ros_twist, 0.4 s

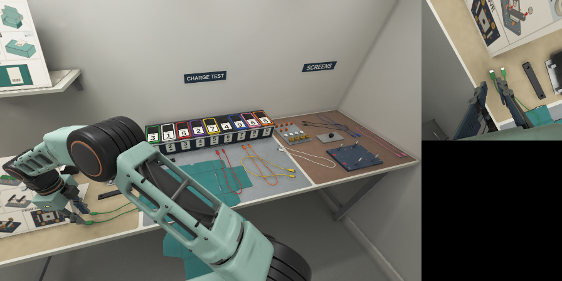R 405 510 78, -1 0 -100, 99 -17 -1, 27. Base. Camera 2 114 699, 73 -19 -65, -25 -97 0

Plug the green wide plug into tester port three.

twist: {linear: {x: 0.002, y: -0.003, z: -0.024}, angular: {x: 0.00, y: -0.01, z: -0.01}}
gripper: {position: 0.028}
cmd_vel: {linear: {x: 0.000, y: 0.000}, angular: {z: 0.000}}
